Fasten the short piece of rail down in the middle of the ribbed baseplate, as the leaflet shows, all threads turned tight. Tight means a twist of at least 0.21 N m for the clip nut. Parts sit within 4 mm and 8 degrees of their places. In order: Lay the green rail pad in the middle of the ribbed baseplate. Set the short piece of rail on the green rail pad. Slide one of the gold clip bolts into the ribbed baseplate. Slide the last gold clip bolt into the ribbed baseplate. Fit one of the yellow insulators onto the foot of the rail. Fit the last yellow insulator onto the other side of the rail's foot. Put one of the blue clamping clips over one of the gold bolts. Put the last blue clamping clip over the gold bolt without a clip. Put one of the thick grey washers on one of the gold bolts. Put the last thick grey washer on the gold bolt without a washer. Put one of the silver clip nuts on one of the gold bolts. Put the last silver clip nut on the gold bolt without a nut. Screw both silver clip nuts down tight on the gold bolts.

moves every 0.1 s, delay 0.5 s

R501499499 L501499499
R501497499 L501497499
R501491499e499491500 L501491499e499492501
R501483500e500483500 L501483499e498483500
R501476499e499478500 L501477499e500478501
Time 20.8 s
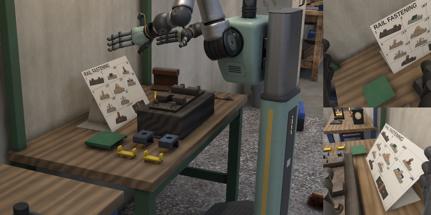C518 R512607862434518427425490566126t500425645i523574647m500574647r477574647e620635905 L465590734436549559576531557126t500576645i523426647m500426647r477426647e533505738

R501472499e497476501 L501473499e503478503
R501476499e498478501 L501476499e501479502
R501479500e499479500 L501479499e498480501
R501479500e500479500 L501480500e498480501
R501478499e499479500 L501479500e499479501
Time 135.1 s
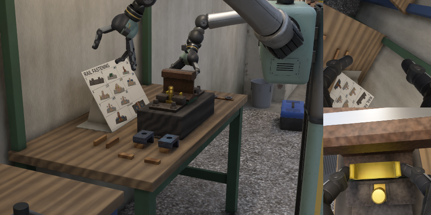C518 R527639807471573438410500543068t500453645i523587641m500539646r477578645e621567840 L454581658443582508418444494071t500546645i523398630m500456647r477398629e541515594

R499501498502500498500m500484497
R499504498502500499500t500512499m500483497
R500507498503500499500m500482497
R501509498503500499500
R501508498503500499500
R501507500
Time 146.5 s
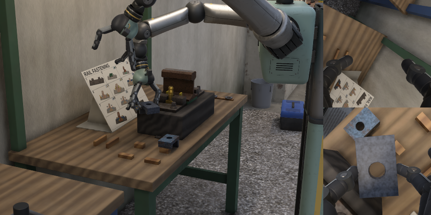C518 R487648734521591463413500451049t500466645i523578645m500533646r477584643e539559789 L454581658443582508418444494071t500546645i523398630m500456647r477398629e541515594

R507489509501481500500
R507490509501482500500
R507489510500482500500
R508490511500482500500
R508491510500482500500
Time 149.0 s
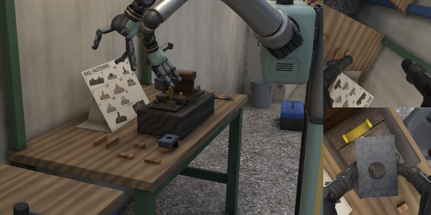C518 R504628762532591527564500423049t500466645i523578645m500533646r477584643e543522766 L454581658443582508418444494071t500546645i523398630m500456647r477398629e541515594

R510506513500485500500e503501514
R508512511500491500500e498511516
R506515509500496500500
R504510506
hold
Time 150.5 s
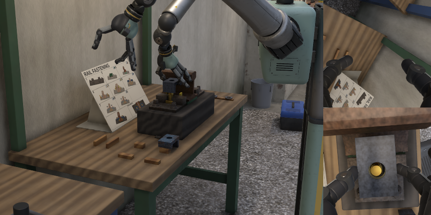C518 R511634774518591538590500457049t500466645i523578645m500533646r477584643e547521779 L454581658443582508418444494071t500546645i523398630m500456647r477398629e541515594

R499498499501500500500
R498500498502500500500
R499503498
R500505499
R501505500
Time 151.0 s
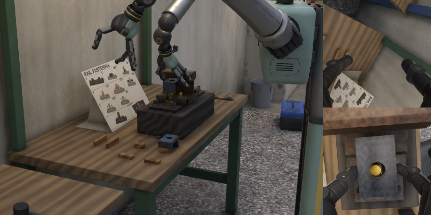C518 R511634774518591539590500457049t500466645i523578645m500533646r477584643e547521778 L454581658443582508418444494071t500546645i523398630m500456647r477398629e541515594

R501506500
R501507500
R501507500
R501507499500500500500
R501508499e494513502
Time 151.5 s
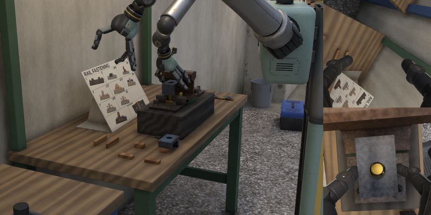C518 R510637773518590540590501457049t500466645i523578645m500533646r477584643e545524777 L454581658443582508418444494071t500546645i523398630m500456647r477398629e541515594

R501509500e494517506
R501510500
R502509500
R501505500
R501501499
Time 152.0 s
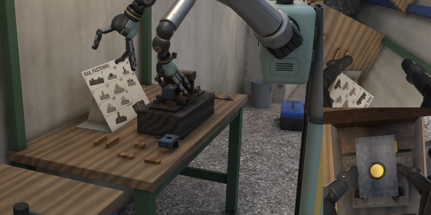C518 R510643773518590540590500457049t500466645i523578645m500533646r477584643e543529777 L454581658443582508418444494071t500546645i523398630m500456647r477398629e541515594

hold
hold
hold
R502500500t500515497m500476494r500503498
Rt500499500m500499500r500501500
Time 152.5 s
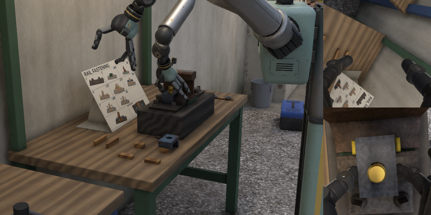C518 R510648773518590540590501457049t500466644i523578645m500533646r477584643e541533778 L454581658443582508418444494071t500546645i523398630m500456647r477398629e541515594

Rm500501500
R501500501
Rt500500499m500501500
Rt500499500i500502499
Rt500495500i500506497m500504500r500504497
Rt500491500i500514492m500509500r500511493
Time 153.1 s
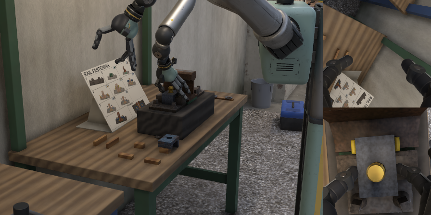C518 R510648773518590540590501457053t500464645i523578645m500534646r477584643e541533778 L454581658443582508418444494071t500546645i523398630m500456647r477398629e541515594

Rt500489500i500516490m500511500
R501498500t500489500i500516490m500511500r500511492
R500489498t500496500i500512491m500508500r500508493
R499477496t500500501i500508494m500502500r500508494
R499465496499499503500t500502500m500497500
R500457497498499505500t500502500i500504496r500504497
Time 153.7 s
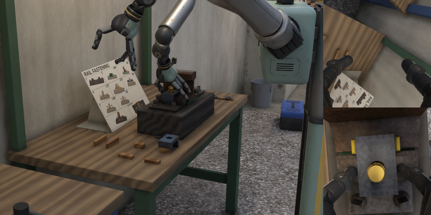C518 R510648773518590540590500457063t500459644i523586641m500539646r477590639e541533778 L454581658443582508418444494071t500546645i523398630m500456647r477398629e541515594

R501453498496499509500i500502498
R501452499495498512500t500501500e532466522
R502451501494498513500t500504500i500502498m500496500e537468524
R502450501494498514500t500505500m500495500e540472527
R503453501495498514500m500495500e538479525
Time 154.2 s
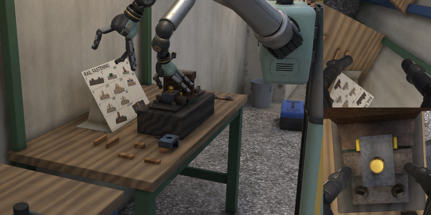C518 R509634771514591539591503458074t500454645i523601631m500545646r477602630e546524780 L454581658443582508418444494071t500546645i523398630m500456647r477398629e541515594

R502457500495498512500t500505500m500495500e534483520
R501464501496498509500t500505500m500495500
R501474501498499505500t500501500m500499500
R501486500499500502500t500508499i500502499m500488498r500499501
Rt500501500i500503497m500499500r500500499
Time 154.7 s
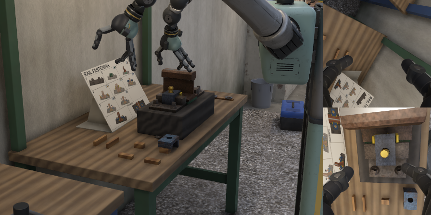C518 R509610771492595530590520460066t500457645i523600632m500541646r477603629e567508794 L454581658443582508418444494071t500546645i523398630m500456647r477398629e541515594

Rt500504500i500502498m500494500r500499500
Rt500500501i500502498m500503501r500501499
Rr500504496
Rt500499500r500504496 B499496499
B496488496
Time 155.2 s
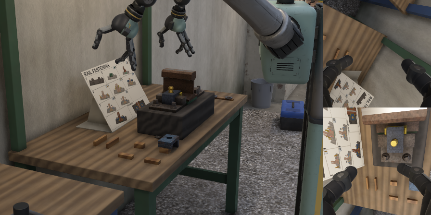C518 R509596771480595525587529461050t500464644i523601631m500532646r477602630e576504799 L454581658443582508418444494071t500546645i523398630m500456647r477398629e541515594

Rr500504497 B494479493
B491471490
Rr500503497 B489463487
B487456485
B485450483
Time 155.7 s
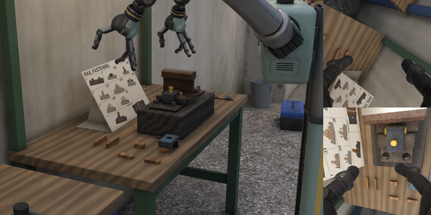C518 R510596771480595525587529461053t500464645i523602629m500534647r477600631e578504801 L454581659443582508418444494071t500546645i523398630m500456647r477398629e541515597

B483445481
B481440479
B481438479
B479434477
B479435477
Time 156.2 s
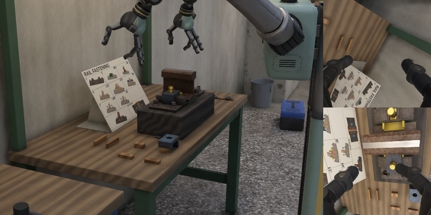C518 R525596799482595526585529456054t500463645i523602629m500534647r477603629e594504823 L463581689444582511417444499071t500546645i523398630m500456647r477398629e546515621

B479435477
B480435477
B481438479
B482441480
B484446481
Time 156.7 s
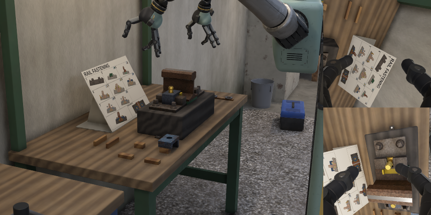C518 R549596834484595527582529450054t500463645i523602629m500534647r477603629e622504857 L479581730445582515418444505071t500546645i523398630m500456647r477398629e558515659

B485452483
B487458485
B489464488
B491471490
B494480493
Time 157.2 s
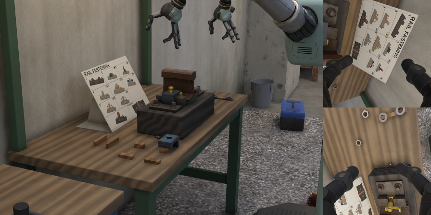C518 R578596872486595528577529443054t500463645i523602629m500534647r477603629e652504888 L500581774446582520418443512071t500546645i523398630m500456647r477398629e572515696

B497488495
hold
hold
hold
hold
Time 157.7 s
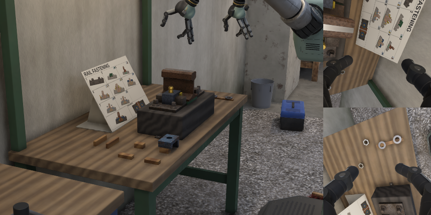C518 R598596894487595529574529439054t500463645i523602629m500534647r477603629e669504903 L515581800447582522419443516071t500546645i523398630m500456647r477398629e581515715

R503499501500500501500
hold
hold
hold
hold
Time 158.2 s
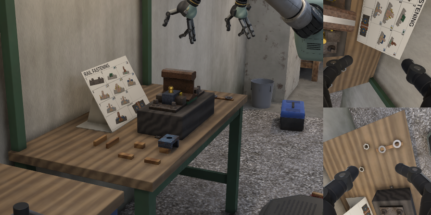C518 R598596894488595529574529439054t500463645i523602629m500534647r477603629e670504904 L514581800447582523419444516071t500546645i523398630m500456647r477398629e582515716

hold
R503508498501496500500 L501506492499500499500
R505517497501492500500 L501514483498500498500
R505523496501488499500 L500523474496501497500
R505527496502484499500 L500528468495501497500
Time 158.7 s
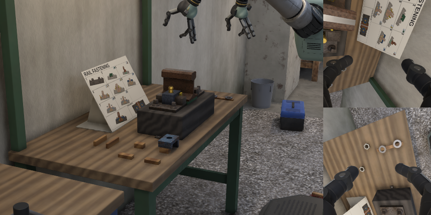C518 R598596895487595529574529439054t500463645i523602629m500534647r477603629e671504904 L515581800447582523419444516071t500546645i523398630m500456647r477398629e582515716

R505529495503483499500 L499531465494501496500e494521483
R506528495503483499500 L499532464494501495500e494522484
R506527495504482499500e492515509 L499533463493501495500
R506526496504482499500e491521513 L500533463492501495500
R506525496504483499500e491525515 L500532465493501494500
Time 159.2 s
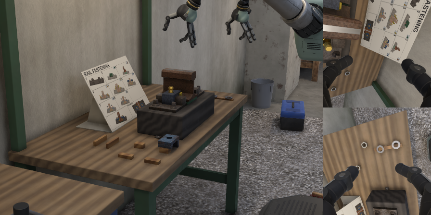C518 R599604893484594529582529451054t500463645i523602629m500534647r477603629e669507908 L515589792450585519417447519071t500546645i523398630m500456647r477398629e581520710

R505524497504484499500e491525514 L500532466493501494500
R505524497504483499500 L499533464492501494500e495518494
R505524496505483499500 L499532463492502494500e494521494
R505524496505483499500e491521508 L500533462492502493500
R505523496505483499500e493527512 L499532464493501494500
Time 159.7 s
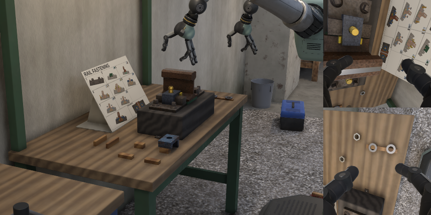C518 R602621891476592529595529486054t500463645i523602629m500534647r477603629e665517913 L513609770460591508413459528071t500546645i523398630m500456647r477398629e580530702

R506524497506483500500e492526510 L499533464493501494500
R505523497506483500500e492525507 L499532465492502494500e494519499
R505523496506483499500e493528508 L499533465493501494500
R505524497506484499500e494527507 L500534464493501494500e494521500
R505525497507484499500e495529507 L499534465493501495500e494522500
